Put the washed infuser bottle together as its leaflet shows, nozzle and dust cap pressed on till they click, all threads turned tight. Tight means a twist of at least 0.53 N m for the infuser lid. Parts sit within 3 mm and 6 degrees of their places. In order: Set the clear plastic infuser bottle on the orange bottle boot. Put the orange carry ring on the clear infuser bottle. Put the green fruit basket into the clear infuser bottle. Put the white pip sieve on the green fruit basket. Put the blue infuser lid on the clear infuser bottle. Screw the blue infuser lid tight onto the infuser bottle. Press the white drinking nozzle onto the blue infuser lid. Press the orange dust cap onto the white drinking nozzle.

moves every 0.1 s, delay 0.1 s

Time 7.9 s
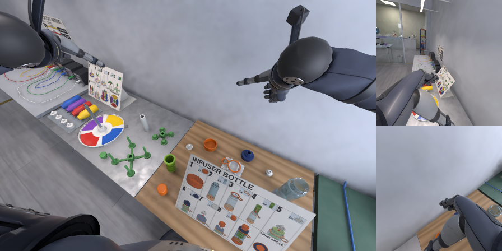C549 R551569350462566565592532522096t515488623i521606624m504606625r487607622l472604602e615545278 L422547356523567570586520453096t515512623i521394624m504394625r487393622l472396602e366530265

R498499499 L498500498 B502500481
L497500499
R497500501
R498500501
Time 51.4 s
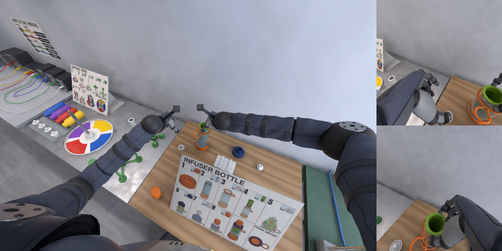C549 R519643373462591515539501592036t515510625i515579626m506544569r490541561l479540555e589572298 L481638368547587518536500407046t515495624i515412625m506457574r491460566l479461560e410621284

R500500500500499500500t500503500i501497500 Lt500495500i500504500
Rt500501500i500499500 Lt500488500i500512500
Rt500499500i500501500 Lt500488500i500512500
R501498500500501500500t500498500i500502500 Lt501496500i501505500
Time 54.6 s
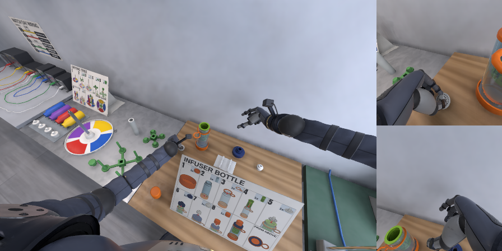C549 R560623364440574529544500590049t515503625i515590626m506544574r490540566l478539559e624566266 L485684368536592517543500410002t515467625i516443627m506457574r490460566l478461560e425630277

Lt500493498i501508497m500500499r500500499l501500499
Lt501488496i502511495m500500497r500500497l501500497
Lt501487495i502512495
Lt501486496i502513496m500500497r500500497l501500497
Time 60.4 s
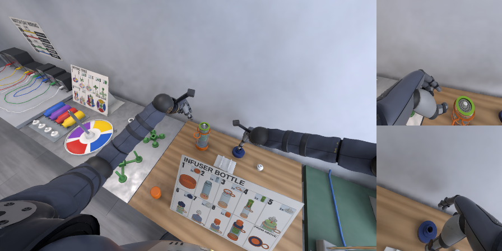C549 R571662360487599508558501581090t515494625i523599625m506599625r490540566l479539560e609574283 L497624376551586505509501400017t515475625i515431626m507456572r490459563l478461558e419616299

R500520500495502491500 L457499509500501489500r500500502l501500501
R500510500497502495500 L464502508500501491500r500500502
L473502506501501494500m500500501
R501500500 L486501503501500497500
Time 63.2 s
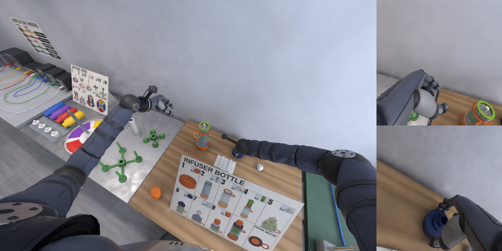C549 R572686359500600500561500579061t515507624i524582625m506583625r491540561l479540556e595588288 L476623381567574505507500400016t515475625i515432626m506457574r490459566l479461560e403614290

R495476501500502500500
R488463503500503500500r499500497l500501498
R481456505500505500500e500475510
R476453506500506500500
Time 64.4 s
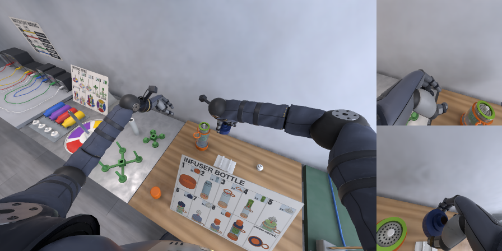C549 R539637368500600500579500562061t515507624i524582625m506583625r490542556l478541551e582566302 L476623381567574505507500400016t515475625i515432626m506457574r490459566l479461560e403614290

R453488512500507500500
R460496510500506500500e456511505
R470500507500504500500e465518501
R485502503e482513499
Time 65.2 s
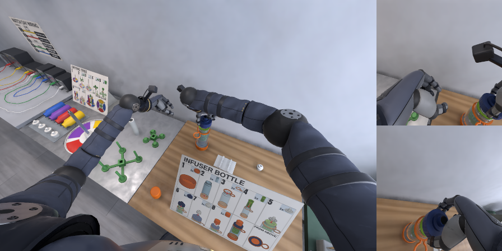C549 R518633373500600500585500553061t515507624i524582625m506583625r490543556l478541551e556570306 L476623381567574505507500400016t515475625i515432626m506457574r490459566l479461560e403614290

R499510501502500501500
R500512501
R501511500501500500500e499511498
R500509500e499512497
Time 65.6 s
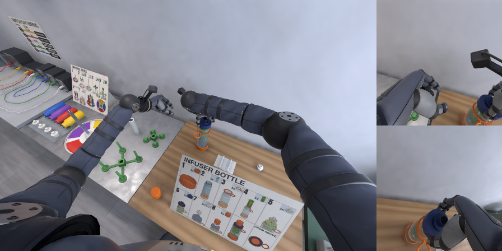C549 R518637373500600502585500553061t515507624i524582625m506583625r490543556l478541551e556572306 L476623381567574505507500400016t515475625i515432626m506457574r490459566l479461560e403614290

R500507500e498510498
R500507500
R500507500
hold
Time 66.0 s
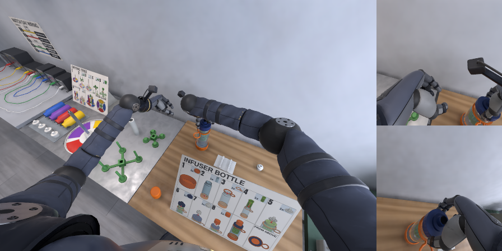C549 R518640373500600502585499553061t515507624i524582625m506583625r490543556l478541551e555576305 L476623381567574505507500400016t515475625i515432626m506457574r490459566l479461560e403614290

hold
hold
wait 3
R501499499
hold
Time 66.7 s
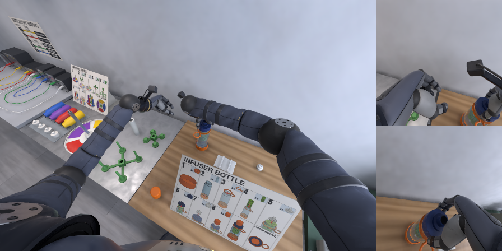C549 R518641373500600502585499553061t515507624i524582625m506583625r490543556l478541551e555577305 L476623381567574505507500400016t515475625i515432626m506457574r490459566l479461560e403614290

hold
hold
R499499500500499500500t501522498i499488499m501489498
Rt500499500i500499500m500499500
Rt500499500i500502500m500501500
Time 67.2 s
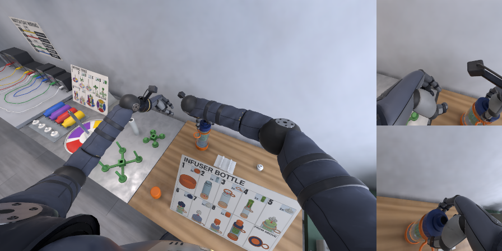C549 R518641373500600502584499554062t515506624i524583625m506583625r490543556l478541551e556576305 L476623381567574505507500400016t515475625i515432626m506457574r490459566l479461560e403614290

R500497499500501500500t500498500i500503500m499503500
R501487499t500498500i500504500m500504500
R502478499501500501500t500494500i500507500m500508500r500499502l500499501
R506482499503496504500t500489499i500513500m500514500r500496503l501497503
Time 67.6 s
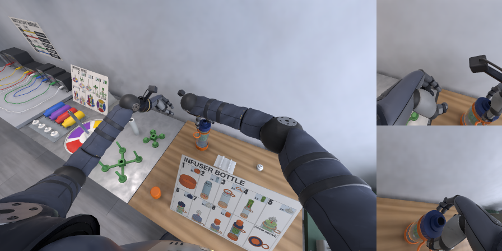C549 R519637373499600502585499553069t515502624i524586625m506587625r490543556l478541551e556575305 L476623381567574505507500400016t515475625i515432626m506457574r490459566l479461560e403614290

R510491499505492509500t500492500m500510500r500499505l500498505
R512501498506490512500t500497500r500499504
R512508498507490513500r499501505l500500502
R512512498507489513500r500499505l501500502
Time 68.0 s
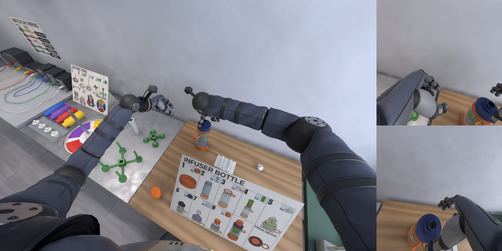C549 R522635373485598509577506563090t515494624i524598625m506598625r490541561l478539556e570574304 L476623381567574505507500400016t515475625i515432626m506457574r490459566l479461560e403614290

R512513499507489513500t500501500
R512514499507489514500r500500502l501500502
R512515499508489514500r500500501l500500502
R513515499508489514500
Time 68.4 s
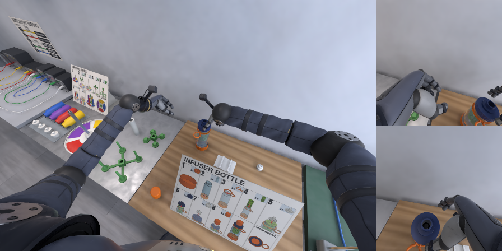C549 R526640373463592516564512576089t515495624i524598625m506598625r490540565l479539558e588579296 L476623381567574505507500400016t515475625i515432626m506457574r490459566l479461560e403614290

R513516499507489514500
R513516499507489513500l500500501
R512516500508489513500
R512516500508489514500
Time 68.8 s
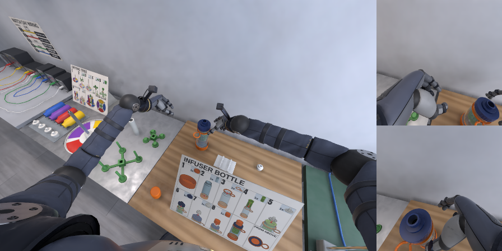C549 R531647372443581517547514587088t515495624i524598625m506598625r490540566l478539559e599585287 L476623381567574505507500400016t515475625i515432626m506457574r490459566l479461560e403614290

R512517500507489514500
R511517500507489513500
R508516500508490513500
R505515502508491513500e489482518
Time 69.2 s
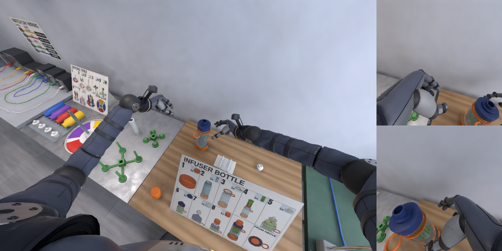C549 R535654372425565514528512595088t515495624i524598625m506598625r490540566l478539560e604587282 L476623381567574505507500400016t515475625i515432626m506457574r490459566l479461560e403614290

R503514503508490513500e480487522
R501513503508490513500e475503517
R497514500507490513500e473518511
R495511500506491511500e473523506
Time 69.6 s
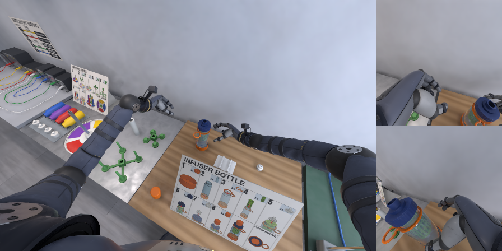C549 R535660373413548508512504599088t515495624i524598625m506598625r490540566l478539560e597584289 L476623381567574505507500400016t515475625i515432626m506457574r490459566l479461560e403614290

R495508500504493508500
R497504500502496505500
hold
hold
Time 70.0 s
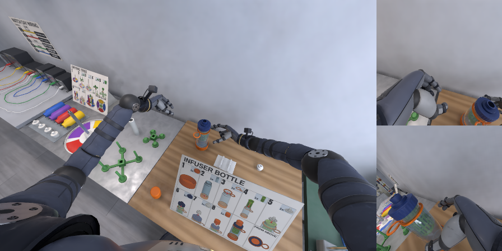C549 R533662373408538502502500600088t515495624i524598625m506598625r490540566l478539560e587592291 L476623381567574505507500400016t515475625i515432626m506457574r490459566l479461560e403614290

R500500499
hold
hold
R491503501t500505500i500497500m501497500
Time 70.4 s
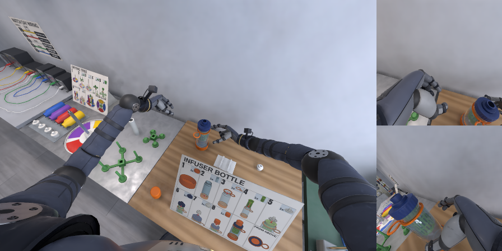C549 R533662372408538502503500600088t515495624i524598625m506598625r490540566l478539560e587592291 L476623381567574505507500400016t515475625i515432626m506457574r490459566l479461560e403614290

R482507501t500507501i500498500
R477510500t500520501i499491501m500491500r500500498l501501498
R476510501t500505500i500498500m500498500r499500500l501500500
R478509501t500514500i500492501m500492500r500500498l500500499
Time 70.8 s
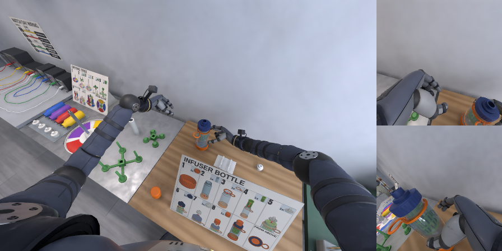C549 R526665373408538502502500600070t515508625i523592626m506592625r490540565l479539559e582595291 L476623381567574505507500400016t515475625i515432626m506457574r490459566l479461560e403614290

R482507500t500490499i501502499m500502500r500500501l500500501
R490504500500501499500t500490499l500500501
Rt499488499i500504499
Rt500495500m500502500
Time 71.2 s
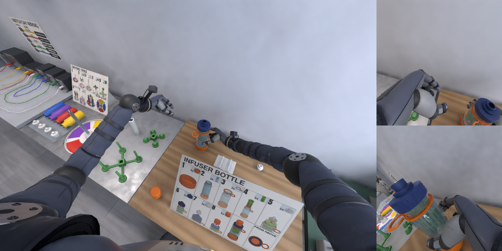C549 R519668373408539503503500600077t515501624i524593625m506593625r490540566l479539559e577598292 L476623381567574505507500400016t515475625i515432626m506457574r490459566l479461560e403614290

Rt500499500
Rt500505500i500496500m500496500
Rt500505500i500494500m500495500
Rt500505500i500494500m500495500
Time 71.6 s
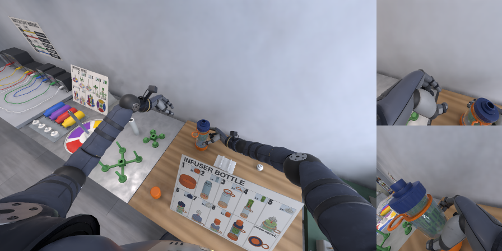C549 R519668373408539503503500600076t515501624i524592625m506592625r490540566l479539560e577598292 L476623381567574505507500400016t515475625i515432626m506457574r490459566l479461560e403614290

Rt500505500i500494500m500495500
Rt500505500i500494500m500495500
Rt500501500i500494500m500495500
Ri500499500m500499500
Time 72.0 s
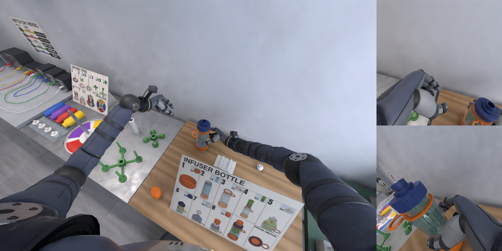C549 R519668373408539503503500600067t515504624i524586625m506586625r490540566l479539560e577598292 L476623381567574505507500400016t515475625i515432626m506457574r490459566l479461560e403614290

Rt501516500i499493500m500494499r500500499l500500499
Rt502533496i499486499m500487497r500500497l501500497
Rt503545491i498478498m499480496
Rm499480496r500500497l501501497
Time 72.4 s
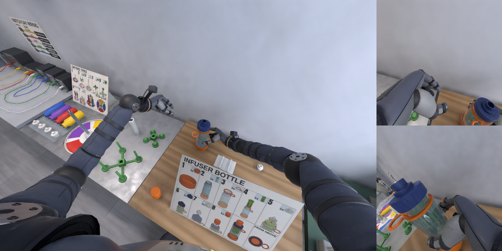C549 R519668373408539503503500600063t515507624i524585625m506585625r490540564l479539558e577598292 L476623381567574505507500400016t515475625i515432626m506457574r490459566l479461560e403614290

Rt503544490i498476497m499478495r500500497l501500497
Rl500500498
Rm500479495r500500497l500500498
hold
Rr500501497l500501498
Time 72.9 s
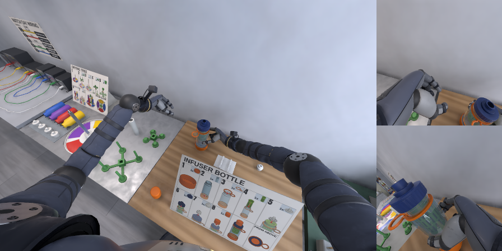C549 R519668373408539503503500600063t515507625i523585625m506584625r490540560l479539554e577598292 L476623381567574505507500400016t515475625i515432626m506457574r490459566l479461560e403614290

hold
hold
R499501500r500501498l500501498
hold
hold
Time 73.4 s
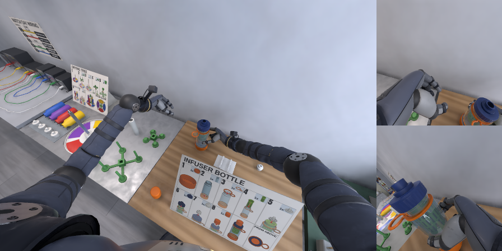C549 R519668373408539503503500600063t515507625i523585625m506584625r490541557l478541552e577598292 L476623381567574505507500400016t515475625i515432626m506457574r490459566l479461560e403614290

Rr499502499l500501500
Lt500503500i500495501m500500503
Lt500513502i501484502m499498518
Lt500526501i504473501m498479540
Lt500531498i504471498m498447546
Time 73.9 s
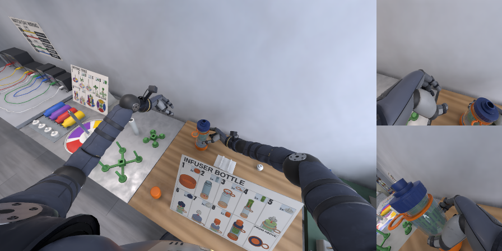C549 R519668373408539503503500600063t515507625i523585625m506584625r490543556l478542551e577598292 L476623381567574505507500400023t515479625i515425627m506457580r490459566l479461560e403614290

Lt500524497i506480497m500447531
Li505490497m502461510
Li504496499m502481500
hold
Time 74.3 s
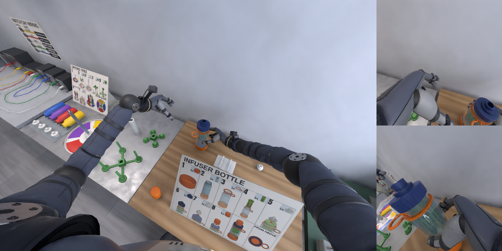C549 R519668373408539503503500600063t515507625i523585625m506584625r490543556l478542551e577598292 L476623381567574505507500400096t515511624i522396625m505403626r490459566l479461560e403614290

Lt500494501i501501500m500502499
L504500499499501503500t500493502m500502500
L510499498499501506500t500481504i500508503m500509501r500500498l500500498
L523498496500501510500t500497501i500502501m500502501r500500501l500500499
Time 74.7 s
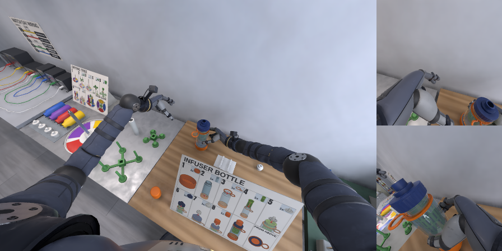C549 R519668373408539503503500600063t515507625i523585625m506584625r490543556l478542551e577598292 L476623381565576504506500400094t515507624i524398625m506398625r490459566l479461560e404614291

L536497494500501513500t500489501i500506501m500507500r500500499l500500499
L542497493499501515500t501482500i499510501m500510499r500500497l500500498
L542497492499502516500t501478500i499511502m500511500r500500497l501500497
L542497492500502516500t500513498i500495499m500494500r500500502l500500501
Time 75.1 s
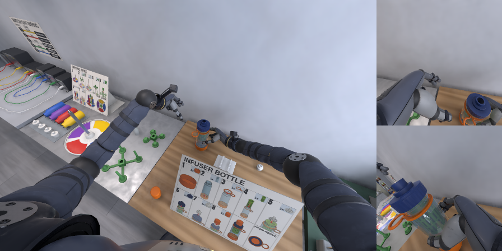C549 R519668373408539503503500600062t515507625i524585625m506584625r490543556l478542551e577598292 L489622378551586503505500400071t515492627i523406627m506406626r490459564l479461558e414613299

L542497493500502516500i501491498r500500502l500500502e539487525
L541499493500502517500r500500502
L540501493500502517500r500500501l500500501
L534507494499502516500t500503499
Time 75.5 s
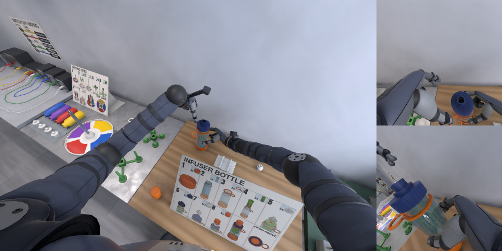C549 R519668373408539503503500600063t515507625i524585625m507584625r490543556l478542551e577598292 L507622375527596501502501400087t515503625i524402626m506401626r490460565l478461559e431608309

L525513496499501515500
L514517497500501513500
L506516499500501510500
L501510500500501505500
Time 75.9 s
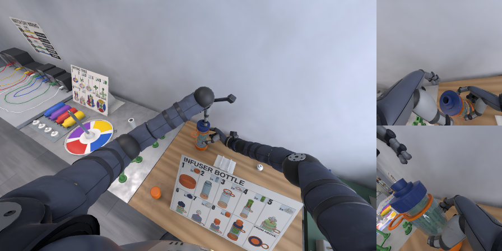C549 R519668373408539503503500600062t515507625i524585625m507584625r490543556l478542551e576598292 L517627373505600500499500400090t515506624i524401626m506400626r490460566l478461559e445604314

L500504500
hold
L500500500500500500500
Lt500497500i500502500m500502500
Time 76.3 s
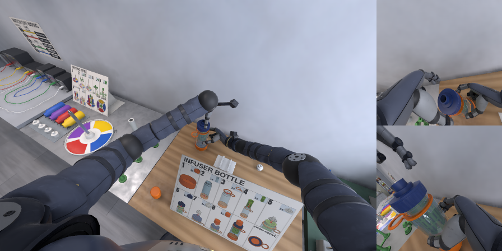C549 R519668373408539503503500600062t515507625i524585625m507584625r490543556l478542551e577598292 L518630373500600500499500400090t515506624i524401626m506400626r490460566l478461559e447604314

L499505500t500494500i500505500m500504500
L498512500m500504500
L498517500t500495500i500504500m500504500
L498519499t500494500i500504500m500504500
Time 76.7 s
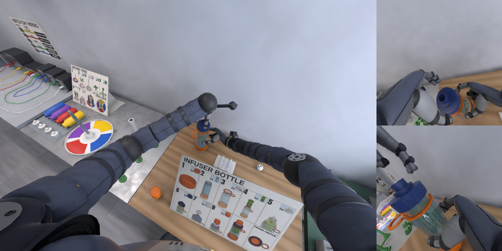C549 R519668373408539503503500600062t515507625i524585625m507584625r490543556l478542551e577598292 L517633373500600500499500400080t515500624i524406626m506404626r490460566l478461559e447605313

L499518499t500494500i500504500m500505500
L500516500t500494500i500504500m500505500
L500510500t500495500i500504500m500505500
L500504500t500495500i500504500m500505500
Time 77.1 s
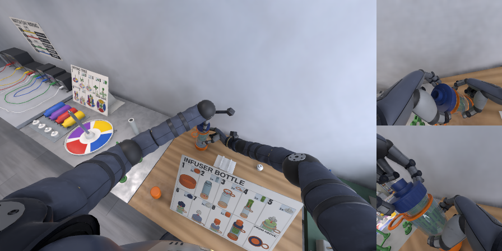C549 R519668373408539503503500600062t515507625i524585625m507584625r490543556l478542551e577598292 L517641373500600500499500400068t515494624i524410626m506410626r490460566l478461559e446608311

Lt500500501i500504500m500505500
Li500504500m501500500
Lt500496500i500501500m500501500
Lt501488499i500503500m500504499r500500499l501500499
Rt502544489i499477496 Lt501482498i499506500m500508499r500500497l501500497
Lt501481498i499508500m500509499
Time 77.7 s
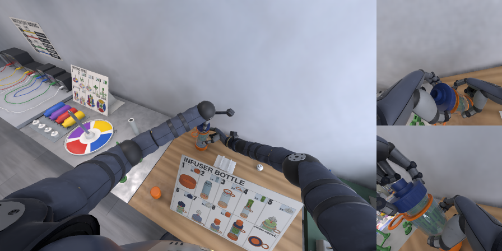C549 R519668373408539503503500600062t515507625i524585625m507584625r490543556l478542551e577598292 L517641373500600500499500400064t515491625i524413625m506413625r490460565l479461559e446608310

Li499509500m500510499r500500497
R500500500 Lr500500497l501499498
Ll501499498
Lr500500497l501499498
L500500500500505500500l500500498e493497503
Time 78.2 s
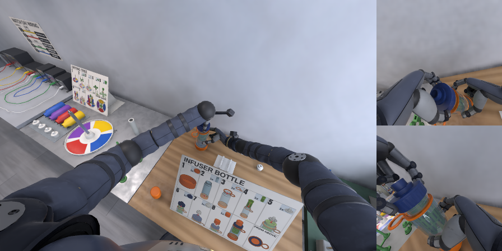C549 R519668373408539503503500600062t515507624i524585625m507584625r490543556l478542551e577598292 L517641373500600500498500400062t515491624i524414626m506413625r490460561l479460555e446608310

L500500500500513500500r500499497l500500498
L499501500500523500500
L499501500500533500500r500499498l500499498
L499501500499541500500
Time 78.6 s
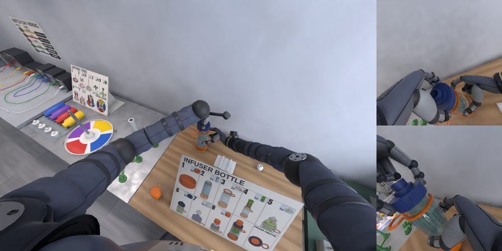C549 R519668373408539503503500600062t515507624i524585625m507584625r490543556l478542551e577598292 L517641373500600500473500404062t516491624i524414626m506413625r490459558l479460553e441607311

L500501500499545500500
L500501500500546500500t499482498r499499499l500499499
L500501500500545499500
L500501500499545499500
